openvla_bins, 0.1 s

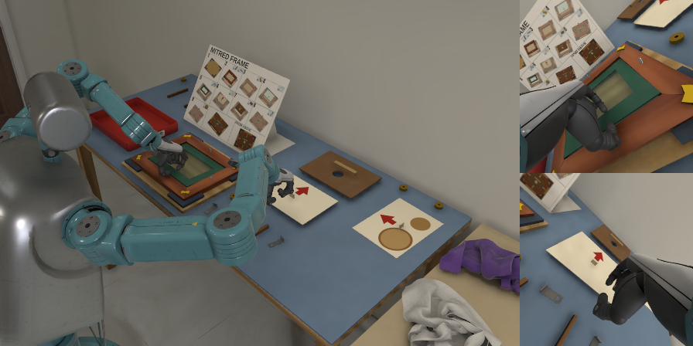R 53 79 1425, -1 81 59, 73 -40 56, 10, tips 18 29 106, 18 65 108, 6 43 74. L -279 -1 1626, -2 84 54, -67 39 -63, 16, tips 17 -25 107, 17 -65 109, 6 -45 62. Base. Camera 973, 0 -81 -58

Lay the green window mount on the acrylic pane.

128 128 128 128 128 128 26 128 128 128 128 128 128 128 128 128 128 128 128 128 128 128 52 128 129 128 128 127 128 128 128 128 128 128 128
